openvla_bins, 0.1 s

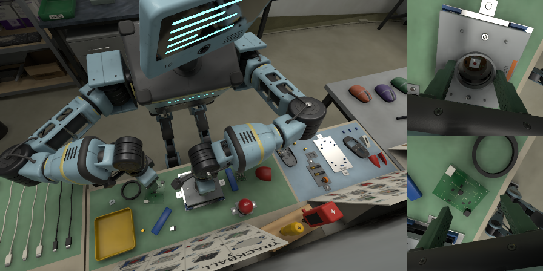R -198 157 668, -2 53 85, -78 -54 31, 72. L -8 172 678, -4 52 85, -28 -83 49, 57. Base. Camera 727, 3 -52 -85

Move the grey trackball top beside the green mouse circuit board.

128 128 128 128 128 128 166 128 127 126 128 128 128 104 128 128 128
